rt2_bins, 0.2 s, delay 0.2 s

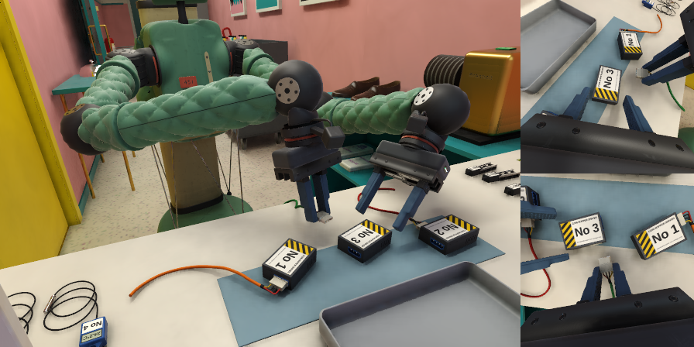R 1035 -122 46, 26 4 -97, 13 -99 0, 21. L 1101 -42 46, 10 -70 -71, -99 -14 0, 60. Camera 1402 -429 343, -80 43 -42, 50 86 -5

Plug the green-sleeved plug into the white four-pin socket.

0 125 102 127 128 128 133 255 122 103 128 129 128 141 117
